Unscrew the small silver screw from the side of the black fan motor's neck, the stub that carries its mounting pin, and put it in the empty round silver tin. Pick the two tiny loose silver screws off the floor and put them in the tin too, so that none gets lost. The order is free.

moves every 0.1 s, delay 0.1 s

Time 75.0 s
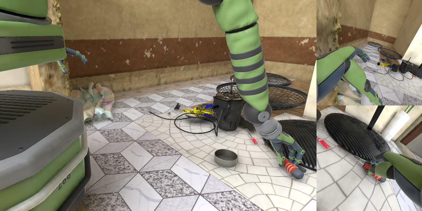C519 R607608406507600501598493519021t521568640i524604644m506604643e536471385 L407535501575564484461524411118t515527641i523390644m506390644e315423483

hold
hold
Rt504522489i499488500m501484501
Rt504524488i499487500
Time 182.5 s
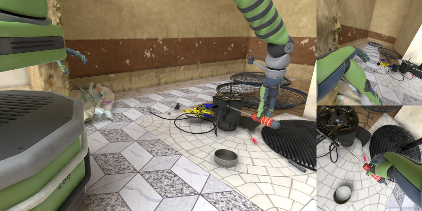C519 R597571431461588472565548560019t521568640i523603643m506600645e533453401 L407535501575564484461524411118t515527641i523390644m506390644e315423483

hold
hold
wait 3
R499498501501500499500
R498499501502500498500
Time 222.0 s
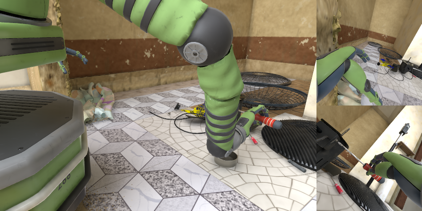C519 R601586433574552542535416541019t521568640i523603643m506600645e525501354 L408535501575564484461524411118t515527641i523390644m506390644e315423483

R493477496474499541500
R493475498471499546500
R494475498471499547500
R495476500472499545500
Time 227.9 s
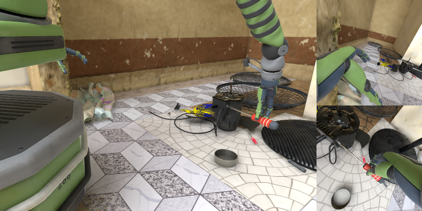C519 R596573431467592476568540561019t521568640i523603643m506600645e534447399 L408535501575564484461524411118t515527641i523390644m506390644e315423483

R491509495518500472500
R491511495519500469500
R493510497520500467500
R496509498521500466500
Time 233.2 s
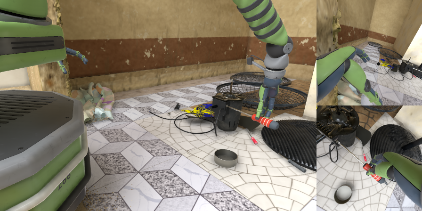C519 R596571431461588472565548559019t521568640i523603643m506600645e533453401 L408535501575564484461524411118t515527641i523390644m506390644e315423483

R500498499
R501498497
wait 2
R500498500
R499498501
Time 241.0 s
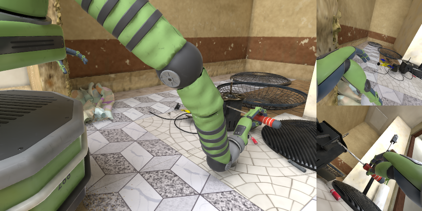C519 R602587435582530548517406529019t521568640i523603643m506600645e515515366 L408535501575564484461524411118t515527641i523390644m506390644e315423483

hold
R500498499
R499498500
R499498501
R499498502
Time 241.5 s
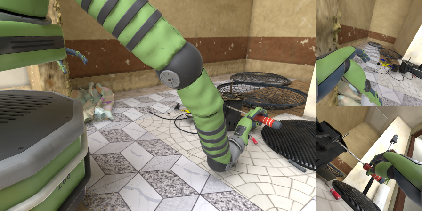C519 R602587435582530548517406529019t521568640i523603643m506600645e515515366 L408535501575564484461524411118t515527641i523390644m506390644e315423483

hold
R499498501
hold
hold
hold
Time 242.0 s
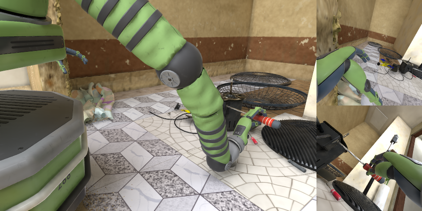C519 R602587435582530548517406529019t521568640i523603643m506600645e515515366 L408535501575564484461524411118t515527641i523390644m506390644e315423483

hold
R499498501
hold
hold
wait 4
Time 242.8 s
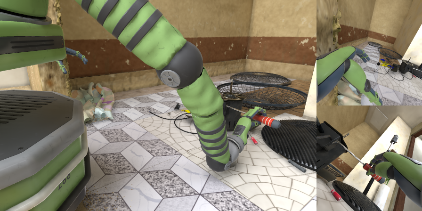C519 R602587435582530548517406529019t521568640i523603643m506600645e516515366 L408535501575564484461524411118t515527641i523390644m506390644e315423483

hold
R500498500
hold
hold
hold
R501498499
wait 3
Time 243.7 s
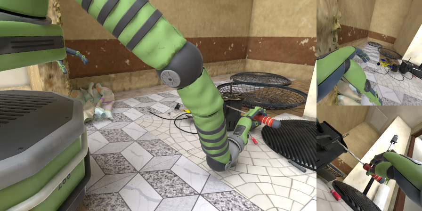C519 R602587435582530548517406529019t521568640i523603643m506600645e516515366 L408535501575564484461524411118t515527641i523390644m506390644e315423483

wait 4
R500498499
hold
R501498498
R501498498
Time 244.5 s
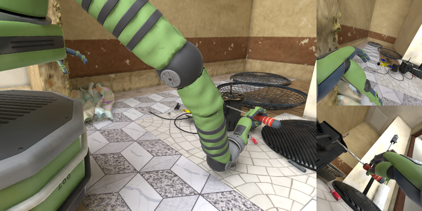C519 R602587435582530548517406529019t521568640i523603643m506600645e516515366 L408535501575564484461524411118t515527641i523390644m506390644e315423483

R501498498
hold
hold
hold
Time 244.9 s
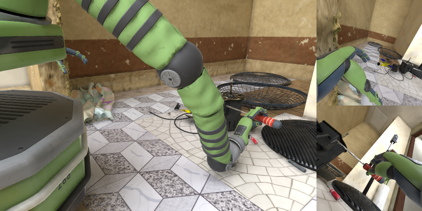C519 R602587434582530548517406529019t521568640i523603643m506600645e516515366 L408535501575564484461524411118t515527641i523390644m506390644e315423483

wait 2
R500498499
R501498499
R501498498
R501498498
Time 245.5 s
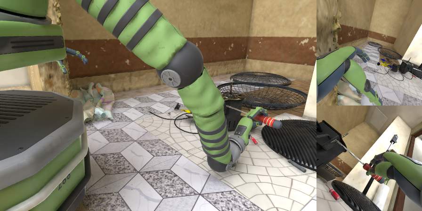C519 R602587434582530548517406529019t521568640i523603643m506600645e516515366 L408535501575564484461524411118t515527641i523390644m506390644e315423483

R501498497
R502498497
R502498497
R502498497
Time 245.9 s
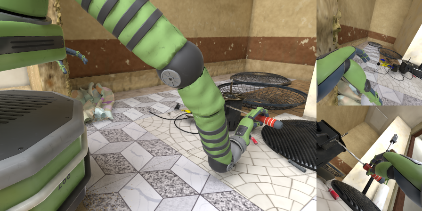C519 R603587433582530548517406529019t521568640i523603643m506600645e516515366 L408535501575564484461524411118t515527641i523390644m506390644e315423483

R502498496
R502498496
R502498497
hold
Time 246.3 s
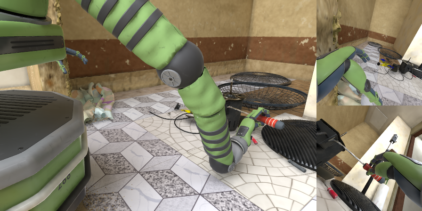C519 R604587432582530548517406529019t521568640i523603643m506600645e516515365 L408535501575564484461524411118t515527641i523390644m506390644e315423483

hold
hold
R500498499501500501500
R500497498502500502500
R501495495505501504500
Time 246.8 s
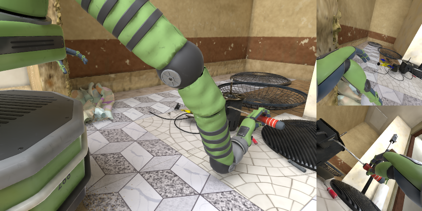C519 R604587432582530548517406529019t521568640i523603643m506600645e516515365 L408535501575564484461524411118t515527641i523390644m506390644e315423483

R501493493507501506500
R501491491509501508500
R500491489509501509500e507490478
R498492485507501511500
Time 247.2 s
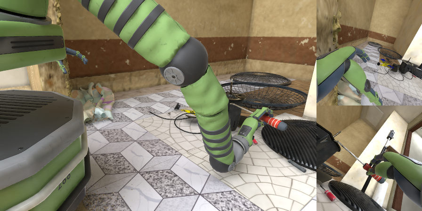C519 R604586430581532550524405522019t521568640i523603643m506600645e517513362 L408535501575564484461524411118t515527641i523390644m506390644e315423483

R495493480503500513500
R491494473498499516500
R487496468494497518500
R484498464491496520500
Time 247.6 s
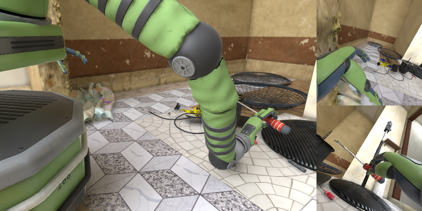C519 R603585425577539551535408519019t521568640i523603643m506600645e521507352 L408535501575564484461524411118t515527641i523390644m506390644e315423483

R483499463489495521500
R483499462488495521500
R483499462488495521500e512448464
R483500461488495521500e509449468
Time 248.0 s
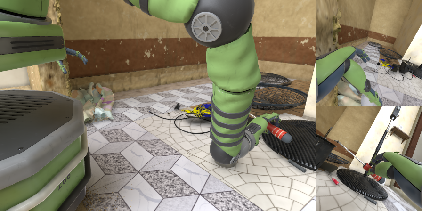C519 R597586414564560548552420529019t521568640i523603643m506600645e527491338 L408535501575564484461524411118t515527641i523390644m506390644e315423483

R483500462488495521500
R483501462488495521500
R484503463487495521500
R484505463486495521500
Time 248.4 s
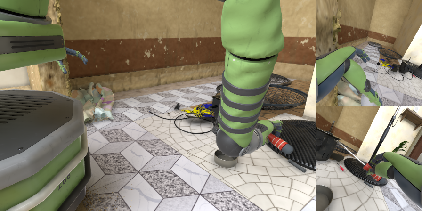C519 R591587402546578543566438541019t521568640i523603643m506600645e529476329 L408535501575564484461524411118t515527641i523390644m506390644e315423483

R485507464486495521500
R484507465486494521500
R485508465486494520500e504470499
R485508466485494520500e503475499
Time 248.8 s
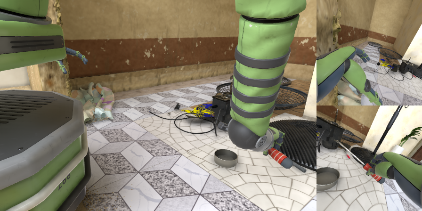C519 R585591391525591532575460553019t521568640i523603643m506600645e531464327 L408535501575564484461524411118t515527641i523390644m506390644e315423483

R486510468485494519500e503478503
R489510473484495517500e505483509
R493510479483496514500e508487518
R496509487485497510500
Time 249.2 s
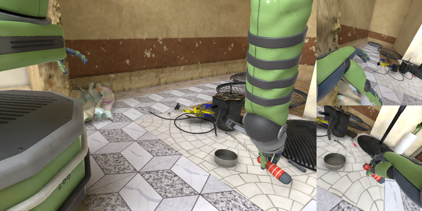C519 R580594380504598519577485562019t521568640i523603643m506600645e532457328 L408535501575564484461524411118t515527641i523390644m506390644e315423483

R499506493488498506500
R500503497492499503500
hold
hold
